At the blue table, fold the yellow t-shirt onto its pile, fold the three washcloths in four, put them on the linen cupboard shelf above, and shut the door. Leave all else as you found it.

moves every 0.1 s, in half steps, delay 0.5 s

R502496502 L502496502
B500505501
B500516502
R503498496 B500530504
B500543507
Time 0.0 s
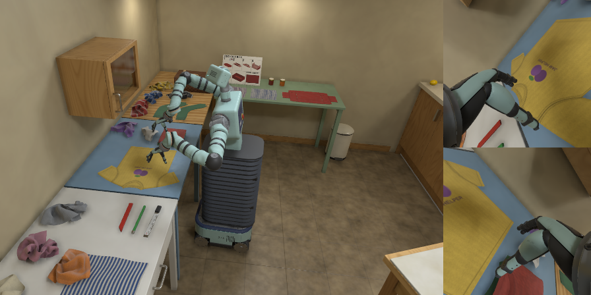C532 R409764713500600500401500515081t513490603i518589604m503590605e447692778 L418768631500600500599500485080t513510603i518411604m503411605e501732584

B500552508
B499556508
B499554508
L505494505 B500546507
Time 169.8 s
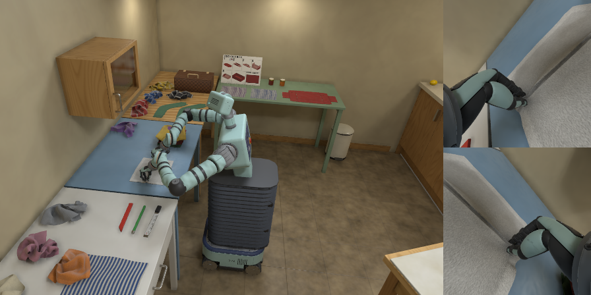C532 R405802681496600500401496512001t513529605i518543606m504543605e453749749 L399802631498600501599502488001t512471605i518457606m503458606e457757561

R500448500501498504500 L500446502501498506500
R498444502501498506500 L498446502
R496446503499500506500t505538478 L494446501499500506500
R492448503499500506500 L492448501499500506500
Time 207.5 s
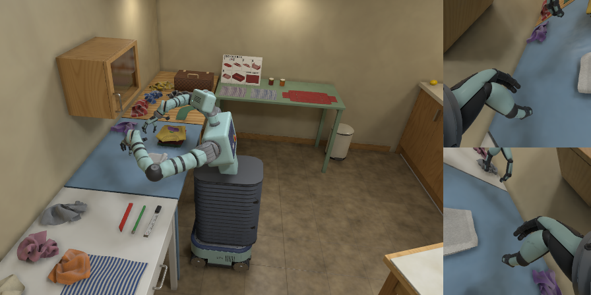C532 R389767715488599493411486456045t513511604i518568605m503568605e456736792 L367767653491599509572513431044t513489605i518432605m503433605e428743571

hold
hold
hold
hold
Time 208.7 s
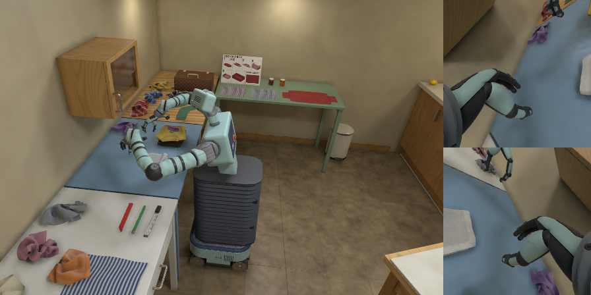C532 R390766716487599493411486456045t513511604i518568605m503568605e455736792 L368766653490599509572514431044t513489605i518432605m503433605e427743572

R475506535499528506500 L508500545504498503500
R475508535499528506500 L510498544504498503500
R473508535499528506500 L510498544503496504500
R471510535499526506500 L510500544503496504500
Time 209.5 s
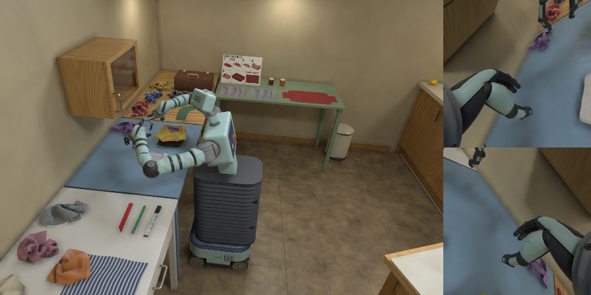C532 R381768728479598498403479488045t513511604i518568605m503568605e456737793 L370766669485598513573520434044t513489605i518432605m503433605e421745581

R463526535503528508500 L510500544505498505500
R461530535503526508500 L510500544503498504500
R461532535503526508500 L509498541503496504500
R466530532503524506500 L507498535
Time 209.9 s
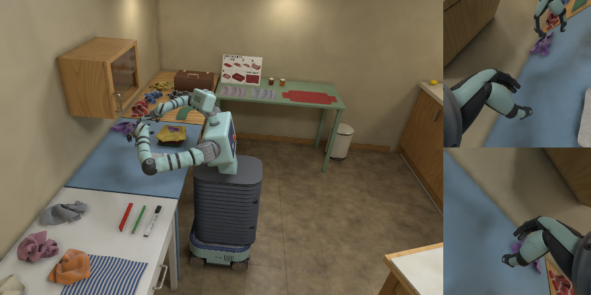C532 R374771736475597502403475509045t513511604i518568605m503568605e454739792 L372767679482597515574524437044t513489605i518432605m503433605e418747588

R470524526501520506500 L508498529504498503500
R480516517501514504500 L505498521
R491508509502508502500 L505498511502500502500
R497502504 L504496503
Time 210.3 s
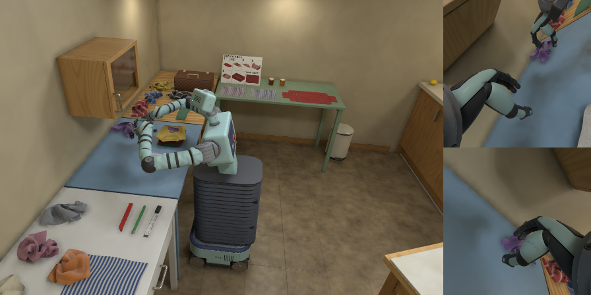C532 R365778745472596509409470528045t513511604i518568605m503568605e451744789 L373768689479596518574528439044t513489605i518432605m503433605e416749596

hold
hold
L502498498
hold
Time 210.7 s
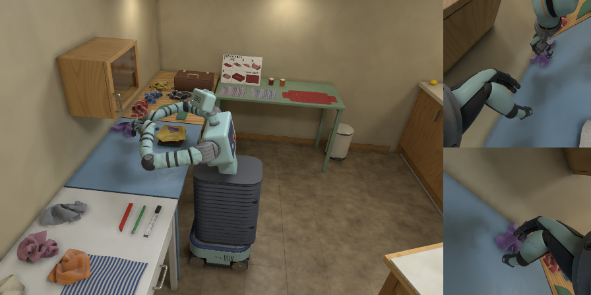C532 R358784751470594515415467541045t513511604i518568605m503568605e448749785 L374768697477595519575530441044t513489605i518432605m503433605e415750602

R501496496
L501496496
hold
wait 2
R498496498500502500500t500501500i500499500m500498500 L505496493t500495500i500505500m500505500
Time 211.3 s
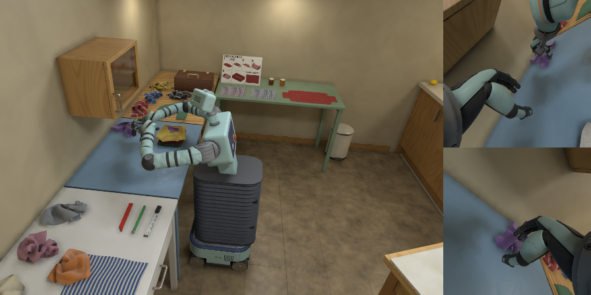C532 R357784752470594515416466542045t513511604i518568605m503568605e447749785 L374768697476595519574531441044t513489605i518432605m503433605e415750603

R494496499498506500500t501510499i500494499m500497499 L506494485502498498500
R490496501496514497500t500502500i500498500m500498500 L510490471503496496500t500495500i500505500m500505500
R484498500497520496500t500507500i500496500m500497500 L513486459505494495500t500496500i500504500m500503500
R480500499495522495500t501518496i499488498m500492499 L514486451505494493500t500491499i500505500m500502500
R478502501495524495500t500502500i500498500m500499500e469498460 L515486448505494491500t500499500i500501501
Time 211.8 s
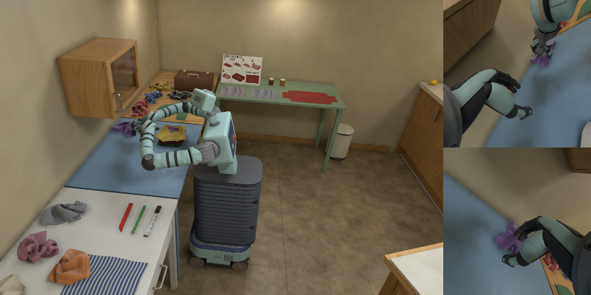C532 R357784751470594515416466542045t513511604i518568605m503568605e447749784 L374768697476595519574531441044t513489605i518432605m503433605e415750602

R477504505495524495500t500494501i500503501m500501501 L515484446505492491500t500493499i500504500m500503500
R479506505495524493500 L515484446505492493500t500502500i500499500m500500501
R479508505495526493500m500501500 L515484446505494493500m500499500
R479510505495526495500i500501500 L517484448505494491500m500499500
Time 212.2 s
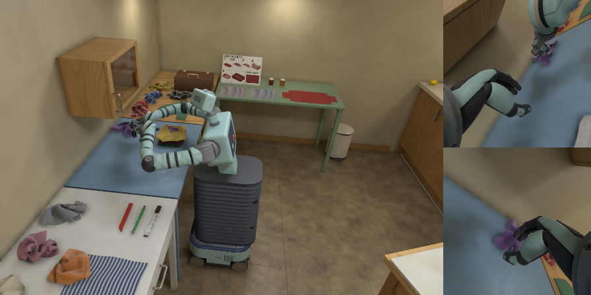C532 R354785752474595516420469551037t513516604i518564605m503565605e444750781 L376767691478595521577531443033t513484605i518438605m503438605e416750597

R481512506495524495500 L517484448505494491500
R481514506495524495500 L515486446505492493500
R481518506495526495500 L515484446507492493500
R483522508495524495500 L517484448507494491500
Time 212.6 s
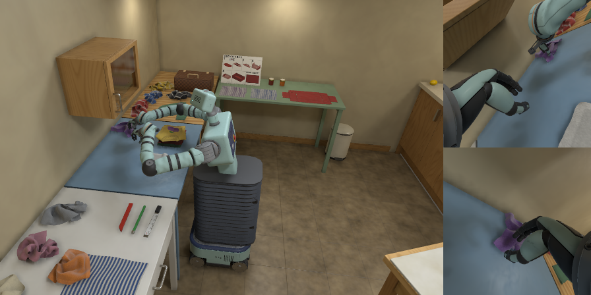C532 R349787753481597516429476566033t513517604i518562605m503564606e437750772 L379764680482595524581528449025t513479604i518441605m503440605e419748586

R487534510494522497500 L514486451505494491500
R490538513494520497500 L513488459503494492500
R494532511494514497500 L510490471503496496500
R499518506498508500500 L507492481502498498500
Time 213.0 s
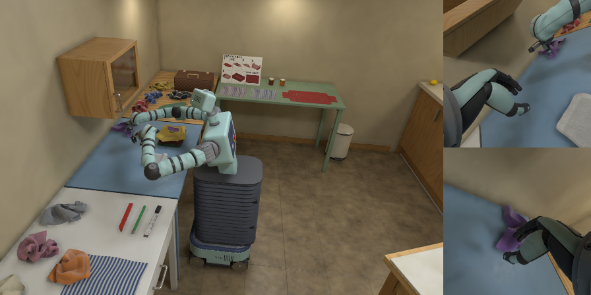C532 R344790754489598514442482580036t513515605i518563605m503564605e432751761 L382761668487595527586525455030t513482604i518439605m503439605e425745575

R505506505500504502500 L505494493500500498500
R508498503
hold
hold
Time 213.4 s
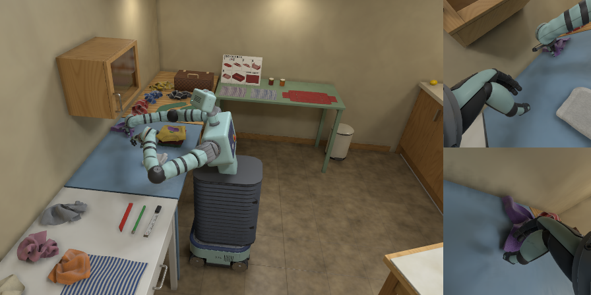C532 R340798756495599511457488589036t513515605i518563605m503564605e427751745 L385759657491595531589522460030t513482604i518439605m503439605e432742565

hold
hold
hold
L502496502
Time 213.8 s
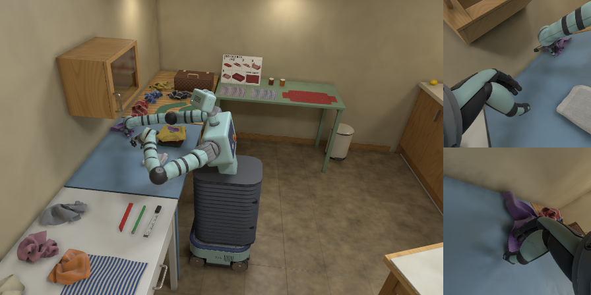C532 R339801757495599509460490591036t513515605i518563605m503564605e426750737 L386758654492594532590521461030t513482604i518439605m503439605e434741563

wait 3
L504496503
R510500501
R510502501
R508502501
R508502501
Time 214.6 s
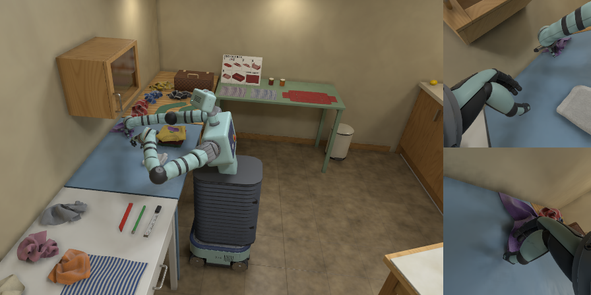C532 R339801757495599509460489591036t513515605i518563605m503564605e426750737 L385758655492594532590521461030t513482604i518439605m503439605e434741563

hold
hold
Rm501500501
R510498503
R510500501
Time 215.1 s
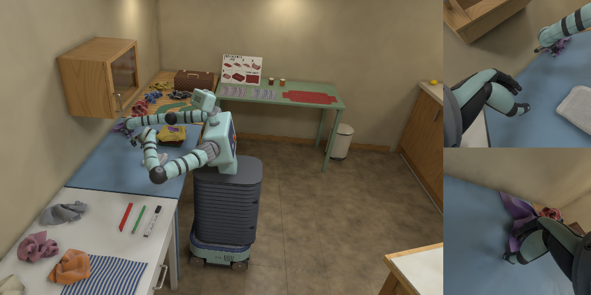C532 R339802757495599509460490591036t513515605i518563605m503564605e426750735 L386758655492594532590521461030t513482604i518439605m503439605e434741563

hold
hold
Rt499502500i500498500m499498500
Rt499505500i500495500m499494500
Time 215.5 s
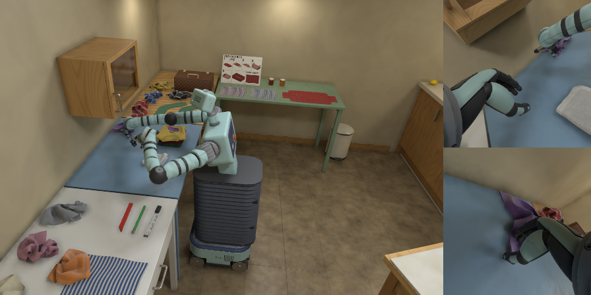C532 R339802757495599510460489591036t513515605i518563605m504564605e426750734 L386758655492594532590521461030t513482604i518439605m503439605e434741563

Ri500495500
Rt500505500i500494500m500494500
Rt500505500i500494500m500494500
Rt500505500i500494500m500494500
R508500503t500505500i500494500m500494500
Rt500505500i500494500m500494500
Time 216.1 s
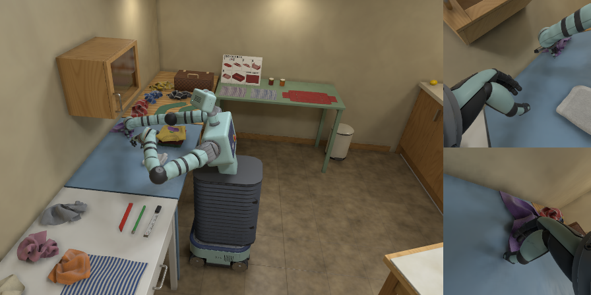C532 R339802757495599510460489591032t513517605i518561605m504561606e426750734 L386758655492594532590521461030t513482604i518439605m503439605e434741563

Rt500506500i500494500m500494500
Rt500506500i500493500m500494500
Rt500506499i500493499m500494499
R510500501t500507499i500493498m500493499
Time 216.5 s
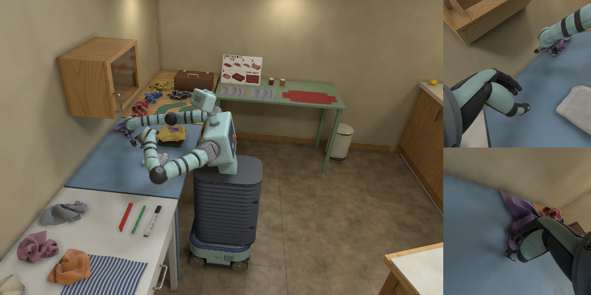C532 R339802757495599509460490591020t513522605i518554606m503554606e426750734 L386758655492594532590521461030t513482604i518439605m503439605e434741563

Ri500493498m500494499
Rt500505500m500494500
Rt500506500m500499500
hold
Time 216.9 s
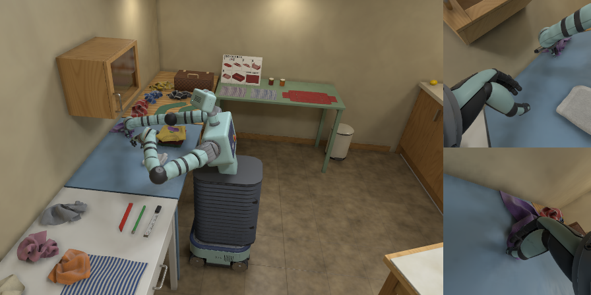C532 R339802757495599509460489591008t513527605i518548606m503548606e426750734 L386758655492594532590521461030t513482604i518439605m503439605e434741563

Rt500508499
Rt501510498i499500500m501496499
R508502503t503522491i499491496m501491496
Rt505534481i498481490m501486493
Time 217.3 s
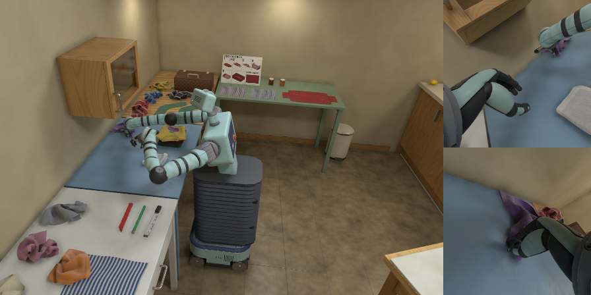C532 R339802757495599510460489591000t512531605i518541605m503542606e426750734 L386758655492594532590521461030t513482604i518439605m503439605e434741563

Rt506538475i497478487m501484491
Rt506537476i496479487m502483490
Rt507536477
hold
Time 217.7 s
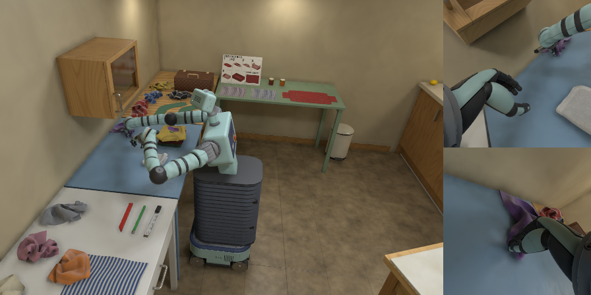C532 R339802757495599510460489591000t512534606i518540605m503544606e426750734 L386758655492594532590521461030t513482604i518439605m503439605e434741563

hold
hold
Rt508534478
hold
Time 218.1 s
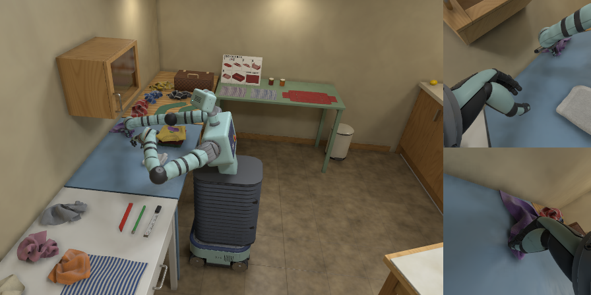C532 R339802757495599510460489591000t510539604i517536603m503543606e426750733 L386758655492594532590521461030t513482604i518439605m503439605e434741563

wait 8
R510492501502498500500e503508537
R514482502504496501500e511514572
R522470503506494503500m503483490e514512580
R524460499507490505500
R527458495509486505500
R527460492508486503500
R530462488508484503500
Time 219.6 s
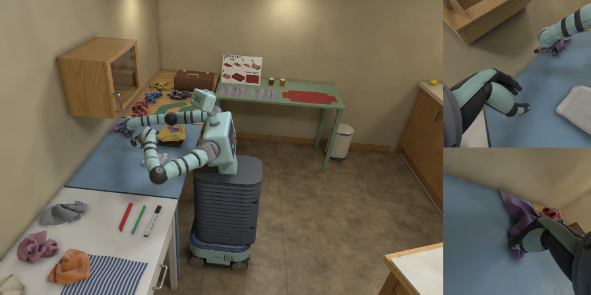C532 R339802757495599510460488591000t510540604i517536603m502543607e426751737 L386758655492594532590521461030t513482604i518439605m503439605e434741563

R528464486507484505500
R524474487506486503500
R519480490504490503500
R513488494
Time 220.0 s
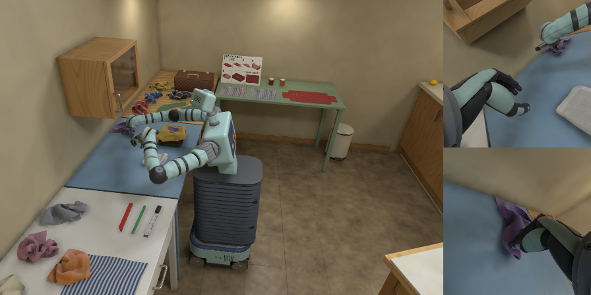C532 R343795757491598516453482587000t510541604i517536603m502543607e430753754 L386758655492594532590521461030t513482604i518439605m503439605e434741563

R506496499
hold
hold
hold
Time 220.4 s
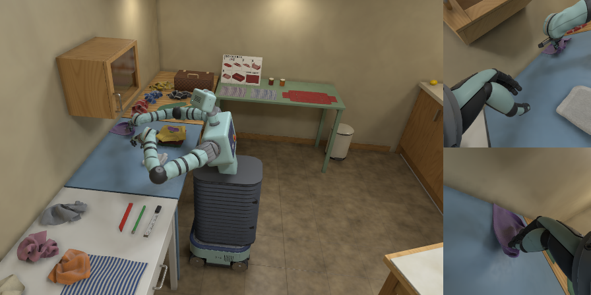C532 R348788754486597520444475579000t510541603i517536603m502543607e433753764 L386758655492594532590521461030t513482604i518439605m503439605e434741563

hold
hold
hold
R504498503
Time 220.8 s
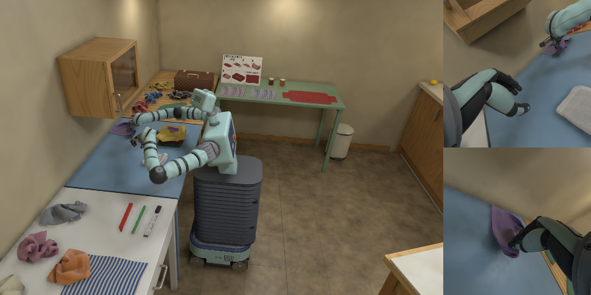C532 R349787753485597521443474578000t510541603i517536603m502543607e434753765 L386758655492594532590521461030t513482604i518439605m503439605e434741563

hold
R504496501
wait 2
R506494499500498500500
R508492497 L502496498
R511490495500496502500
R513486494500494502500 L502494498502498500500
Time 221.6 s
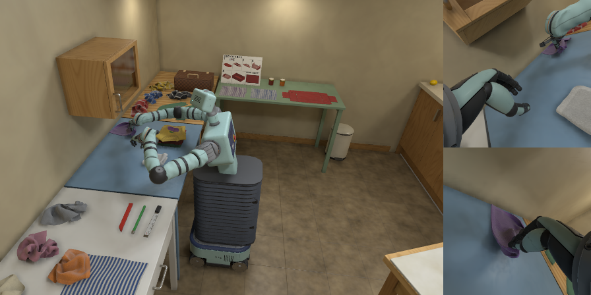C532 R349787753485597521443474578000t510541603i517536603m502543607e434753766 L386758655492594532590521461030t513482604i518439605m503439605e434741563

R517482494502492502500e506492513 L504494497
R519480492501492504500e508490517 L505494495502500498500
R522476489499490504500 L505492495502500498500
R524474485499488504500 L503492494
R526470483499488504500 L503492494504498501500
